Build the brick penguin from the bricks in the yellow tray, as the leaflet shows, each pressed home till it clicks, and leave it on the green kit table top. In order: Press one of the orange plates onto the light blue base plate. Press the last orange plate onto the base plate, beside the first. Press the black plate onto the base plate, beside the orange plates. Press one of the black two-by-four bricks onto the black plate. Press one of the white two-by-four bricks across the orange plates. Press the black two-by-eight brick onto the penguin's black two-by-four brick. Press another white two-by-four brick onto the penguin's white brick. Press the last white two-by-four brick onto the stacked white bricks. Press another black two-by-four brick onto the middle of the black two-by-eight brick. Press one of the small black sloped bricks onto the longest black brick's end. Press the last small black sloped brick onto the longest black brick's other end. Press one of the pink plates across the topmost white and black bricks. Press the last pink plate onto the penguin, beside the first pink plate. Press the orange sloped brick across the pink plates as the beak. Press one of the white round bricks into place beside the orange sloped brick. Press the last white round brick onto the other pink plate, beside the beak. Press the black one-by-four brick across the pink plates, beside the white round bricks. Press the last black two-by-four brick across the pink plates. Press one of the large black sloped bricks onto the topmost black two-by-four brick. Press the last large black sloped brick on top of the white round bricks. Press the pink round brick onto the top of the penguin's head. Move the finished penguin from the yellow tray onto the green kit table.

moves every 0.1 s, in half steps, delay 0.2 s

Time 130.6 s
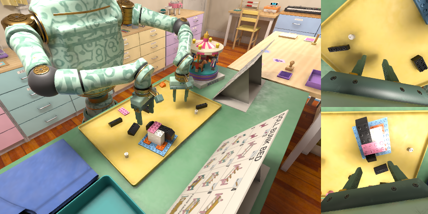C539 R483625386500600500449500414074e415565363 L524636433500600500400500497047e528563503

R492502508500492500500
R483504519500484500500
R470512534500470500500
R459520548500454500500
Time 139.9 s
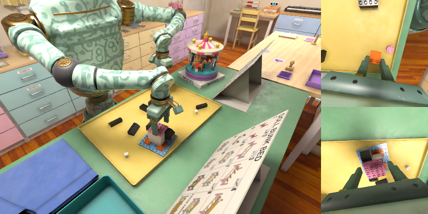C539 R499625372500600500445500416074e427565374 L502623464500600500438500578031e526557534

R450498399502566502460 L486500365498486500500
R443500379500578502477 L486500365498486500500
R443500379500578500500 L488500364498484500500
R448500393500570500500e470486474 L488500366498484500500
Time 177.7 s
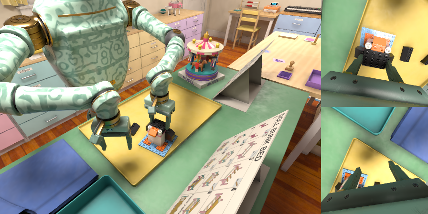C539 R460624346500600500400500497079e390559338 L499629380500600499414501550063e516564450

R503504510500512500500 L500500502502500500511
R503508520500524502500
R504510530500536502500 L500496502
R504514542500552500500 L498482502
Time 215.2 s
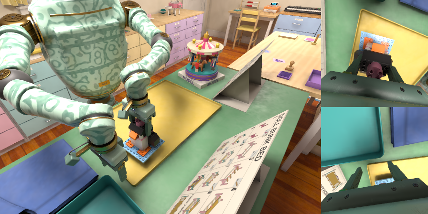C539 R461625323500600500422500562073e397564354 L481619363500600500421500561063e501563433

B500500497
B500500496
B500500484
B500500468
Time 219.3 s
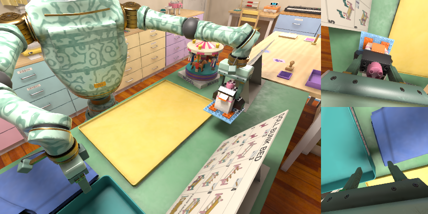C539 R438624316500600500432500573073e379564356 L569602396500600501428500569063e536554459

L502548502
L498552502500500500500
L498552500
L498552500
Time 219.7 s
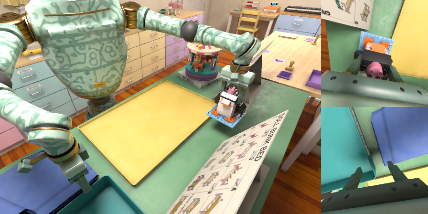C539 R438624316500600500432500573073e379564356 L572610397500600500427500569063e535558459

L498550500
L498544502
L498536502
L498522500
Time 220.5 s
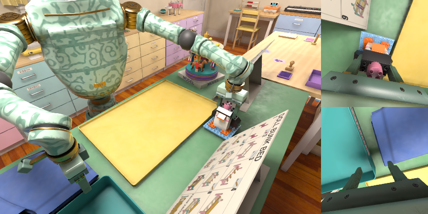C539 R438624316500600500432500573073e379564357 L572628397500600500428500569063e532566457

L498506500
L498504500
L498502500
L498502500
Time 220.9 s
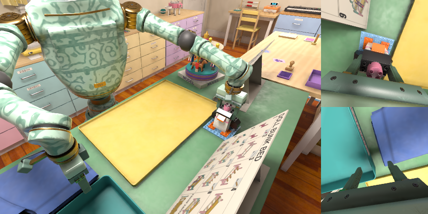C539 R439625316500600500432500573073e379564356 L572630397500600500428500569063e532567456

hold
hold
L500500500
L500498502500500500516
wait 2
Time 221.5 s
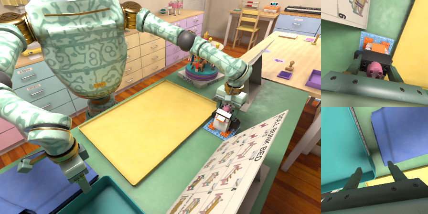C539 R438625316500600500432500573073e379564357 L572631397500600500428500569063e531567456

hold
L498496500
L498482500
L500464500
L500440502
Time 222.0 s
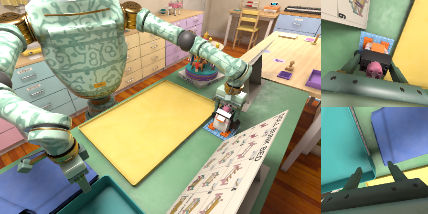C539 R438625316500600500432500573073e379564357 L572630397500600500428500569079e532567456

L500420502
L498410502
L496412506
L489432519
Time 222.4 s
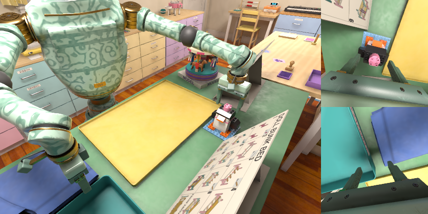C539 R438624316500600500432500573073e379564356 L572616397500600500428500569079e534562459

L482454533
L473476552
L466492564
L464500566
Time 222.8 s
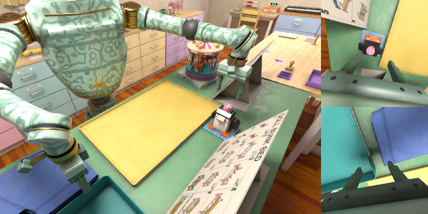C539 R438625316500600500432500573073e379564357 L569603402501600500427501569079e537557465

L467502558
L474502542
L483502525
L493502512
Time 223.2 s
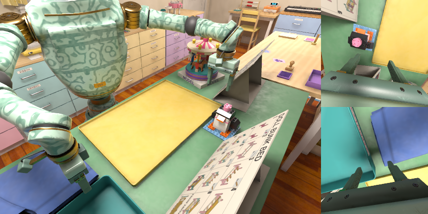C539 R438624317500600500432500573073e379564357 L562603414501600500427501569079e541557482

hold
hold
hold
hold
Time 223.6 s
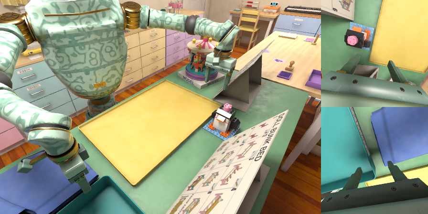C539 R438624316500600500432500573073e379564357 L561603416500600500427500569079e541557486

hold
hold
hold
hold
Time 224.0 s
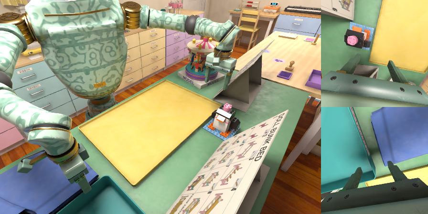C539 R438624316500600500432500573073e379564356 L561603417500600500427500569079e541557486

hold
hold
hold
hold
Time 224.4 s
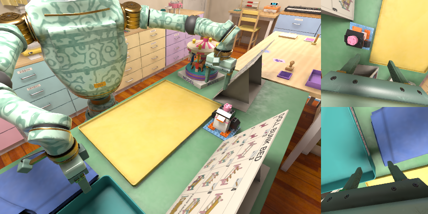C539 R438624316500600500432500573073e379564356 L561603416500600500427500569079e541557486

done
